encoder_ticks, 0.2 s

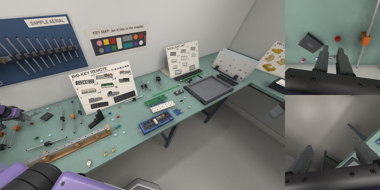R joints 150 73 45 94 -28 -128 62, 461 -450 1164, 0 0 -100, 0 100 0, 94. L joints 150 106 39 46 -73 -84 -3, 296 839 920, 27 13 -95, -46 89 -1, 22. Torso joints 797. Base. Head 14 46. Camera 129 20 1515, 68 17 -72, 25 -97 0
3757,2874,2557,3119,1733,592,2754,94,3753,3251,2495,2572,1219,1092,2017,22,797,0,0,2048,2210,2568

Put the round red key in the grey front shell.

3756,2874,2557,3119,1733,592,2754,94,3751,3251,2495,2571,1216,1095,2016,22,797,0,0,2048,2209,2568
